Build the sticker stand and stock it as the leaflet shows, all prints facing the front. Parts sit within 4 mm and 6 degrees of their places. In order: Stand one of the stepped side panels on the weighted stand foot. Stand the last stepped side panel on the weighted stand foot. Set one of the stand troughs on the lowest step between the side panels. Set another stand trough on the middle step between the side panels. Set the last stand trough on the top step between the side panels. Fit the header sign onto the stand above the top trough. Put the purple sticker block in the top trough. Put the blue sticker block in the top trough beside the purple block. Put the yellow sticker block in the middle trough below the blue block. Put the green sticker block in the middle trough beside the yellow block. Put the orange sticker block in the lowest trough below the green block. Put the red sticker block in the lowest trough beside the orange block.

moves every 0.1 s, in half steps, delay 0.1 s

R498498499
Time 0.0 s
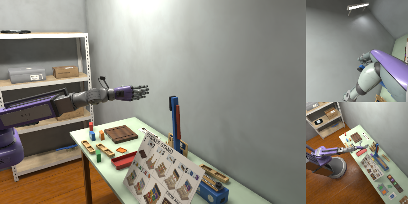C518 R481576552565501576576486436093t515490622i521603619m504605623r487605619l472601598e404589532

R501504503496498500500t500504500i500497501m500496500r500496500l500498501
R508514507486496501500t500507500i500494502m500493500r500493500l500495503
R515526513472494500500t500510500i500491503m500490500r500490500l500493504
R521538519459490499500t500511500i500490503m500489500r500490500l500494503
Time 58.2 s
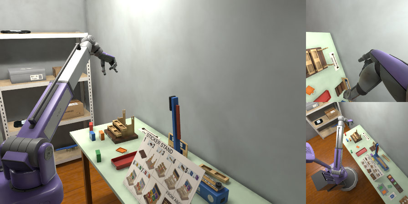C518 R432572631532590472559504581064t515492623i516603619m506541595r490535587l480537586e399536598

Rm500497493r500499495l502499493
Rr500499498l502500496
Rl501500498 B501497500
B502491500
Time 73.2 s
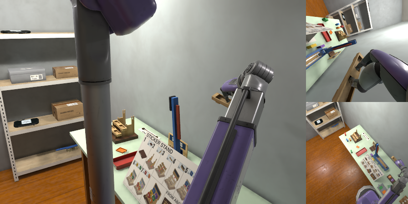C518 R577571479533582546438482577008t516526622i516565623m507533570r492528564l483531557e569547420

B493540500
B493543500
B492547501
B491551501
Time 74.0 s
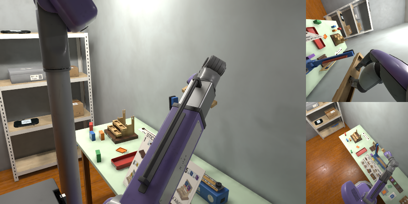C518 R548571508533582546438482577008t516526622i516565623m507533570r492528564l483531557e540547448

B489562500
B489563500
B489565500
B488566500
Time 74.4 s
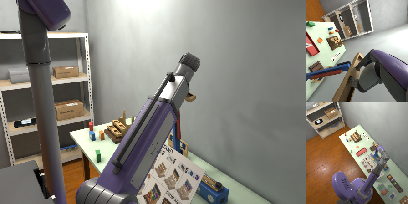C518 R526571530533582546438482577008t516526622i516565623m507533570r492528564l483531557e515547473

B488568501
B488568501
B488569500
B488569500
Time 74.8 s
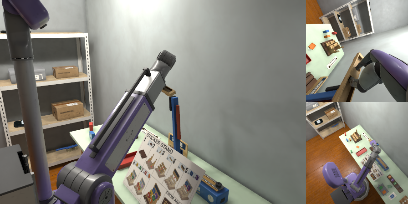C518 R507571549533582546438482576008t516526622i516565623m507533570r492528564l483531557e499547489

B488570500
B488570500
B487570500
B488568501
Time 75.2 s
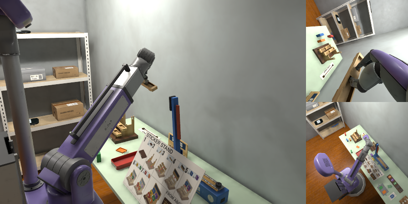C518 R485571570533582546438482576008t516526622i516565623m507533570r492528564l483531557e477547511

B488568500
B488567500
B488566500
B489565500
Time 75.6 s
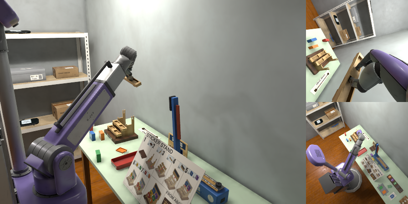C518 R461571594533582546438482576008t516526622i516565623m507533570r492528564l483531557e450547537

B489562500
B489561501
B489560501
B490557500
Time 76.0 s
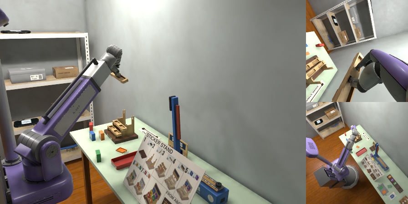C518 R441571614533582546438482576008t516526622i516565623m507533570r492528564l483531557e430547557

B491555500
B491551500
B491549500
B492546500
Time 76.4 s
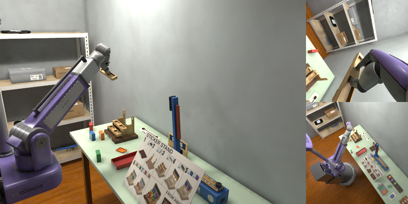C518 R423571631533582546438482576008t516526622i516565623m507533570r492528564l483531557e414547573

B493543500
Rt501525491i504474492 B493540500
B493537500
B494533500
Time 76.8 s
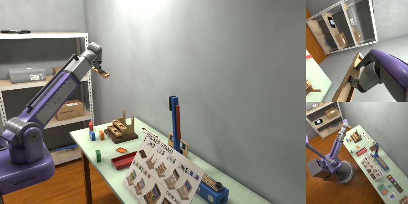C518 R412571643533582546438482576008t515526622i515565623m507533570r492528564l483531557e404547583

B495529500
B496526500
B496522500
B497518500
